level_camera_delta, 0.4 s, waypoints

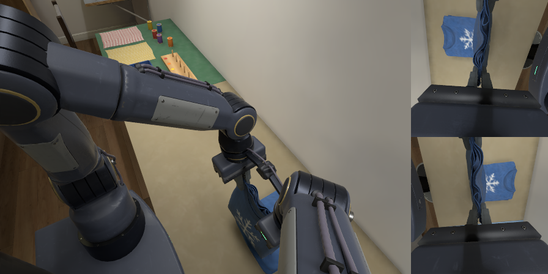R 147 509 181, 4 98 20, 87 -13 48, 7. L 85 509 291, 19 98 -6, -87 13 -48, 7. Base. Camera 1559, -1 75 66, 100 2 0

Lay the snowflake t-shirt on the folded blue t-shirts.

R506503478498496503498 L503504476497496503498
